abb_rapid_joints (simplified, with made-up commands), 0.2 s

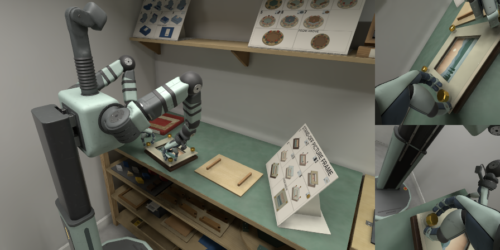R joints 119 13 13 111 -15 -29 -118, 364 -103 929, 1 0 -100, -51 86 0, 36, tips 12 15 104, 20 64 105, 5 64 105, -8 34 55. L joints 119 2 28 138 34 50 13, 373 112 930, 0 0 -100, -98 18 0, 36, tips 13 -15 104, 20 -63 105, 5 -64 105, -8 -34 55. Torso joints 826. Base. Camera -276 -909 1617, 62 65 -43, 72 -69 -1
T_ROB_R: MoveAbsJ [118.7,13.3,12.6,110.6,-14.9,-28.6,-118.0], v10, fine, tool0;
T_ROB_R: g_MoveTo 36.2;
T_ROB_R: Set_thumb [12.1,15.0,104.0];
T_ROB_R: Set_index [20.4,63.6,105.1];
T_ROB_R: Set_middle [5.2,64.1,104.9];
T_ROB_R: Set_ring [-8.3,33.9,55.1];
T_ROB_L: MoveAbsJ [118.6,2.4,27.5,137.5,34.1,50.5,13.0], v10, fine, tool0;
T_ROB_L: g_MoveTo 36.2;
T_ROB_L: Set_thumb [12.7,-14.8,104.4];
T_ROB_L: Set_index [20.1,-63.5,105.0];
T_ROB_L: Set_middle [5.1,-63.7,105.1];
T_ROB_L: Set_ring [-8.2,-34.0,55.5];
Set_torso [826.1];
Set_base [0.0,0.0,0.0];

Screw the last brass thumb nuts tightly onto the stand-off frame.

T_ROB_R: MoveAbsJ [118.0,8.8,12.2,106.6,-15.3,-36.1,-124.7], v100, fine, tool0;
T_ROB_R: Set_thumb [12.1,14.9,104.0];
T_ROB_R: Set_index [20.4,63.8,105.1];
T_ROB_R: Set_middle [5.2,64.8,104.9];
T_ROB_R: Set_ring [-8.3,33.8,54.7];
T_ROB_L: MoveAbsJ [115.6,-5.1,34.4,136.4,55.8,45.1,44.3], v150, fine, tool0;
T_ROB_L: g_MoveTo 36.4;
T_ROB_L: Set_thumb [12.8,-14.3,104.4];
T_ROB_L: Set_index [20.2,-63.9,105.2];
T_ROB_L: Set_middle [5.1,-64.1,105.1];
T_ROB_L: Set_ring [-8.2,-34.0,55.6];
